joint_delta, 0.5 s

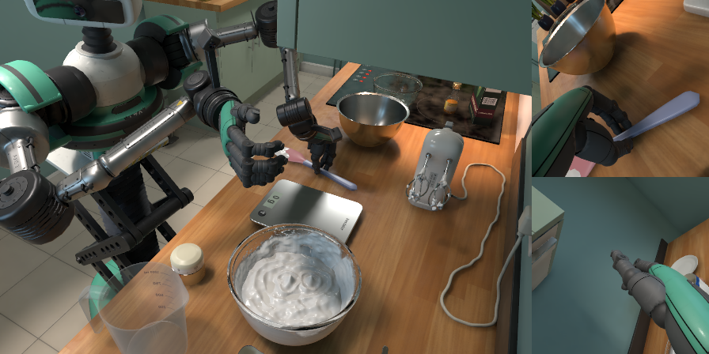R joints 89 33 -63 102 -5 -92 156, 666 -150 351, 98 21 0, 21 -98 1, 0, tips 65 96 80, 23 80 105, 4 84 112, -14 79 106, -32 69 91. L joints 118 38 -119 99 78 -98 138, 525 244 15, 1 -1 -100, -15 -99 1, 10, tips 15 -32 125, 24 -56 125, 5 -58 125, -10 -40 62, -21 -40 56. Torso joints 228. Base. Camera 887 -544 632, -45 66 -61, 83 56 0

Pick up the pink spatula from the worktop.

R471516509515485510504500t498501500i500493495m500492494r501493495l501494495 L529498497500520486488490t502477492i497512495m500509496r500499496l500499496 B500500500
